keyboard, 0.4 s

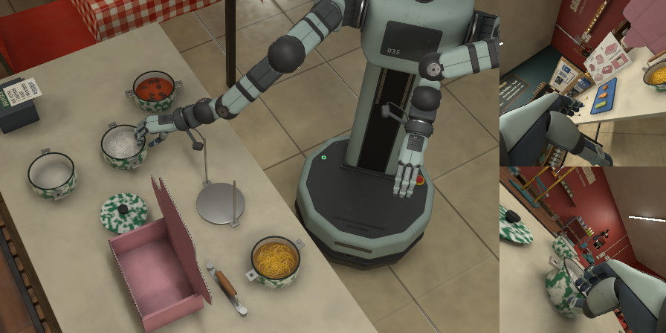R -260 1520 1135, -50 87 -5, -86 -50 -8, 21, tips 12 23 104, 18 56 105, 3 56 105, -10 56 102. L 374 1322 882, -10 93 -36, 26 37 89, 81, tips 13 10 103, 18 -89 104, 3 -89 105, -11 -90 102. Base. Camera 1574, 1 82 57, 100 -2 0

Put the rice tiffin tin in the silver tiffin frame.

R> f9 w1 x14 thumb 0 4 0 index 0 -6 0 middle 0 -6 0 ring 0 -4 0
